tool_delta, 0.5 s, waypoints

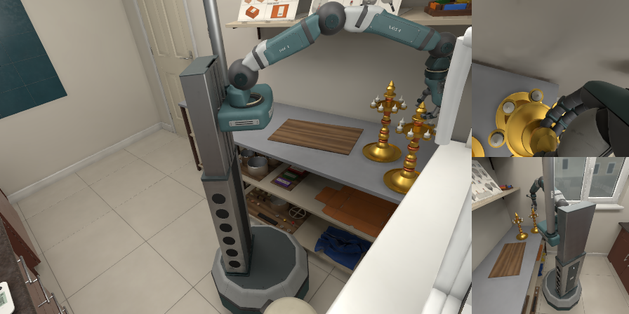R 619 515 974, -16 80 58, 22 60 -77, 28, tips 12 26 124, 22 68 125, 4 69 125. Base. Camera 865, -8 53 84, 99 15 0

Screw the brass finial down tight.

R500499498500500501502t500498500i500502500m500502500 B500500500
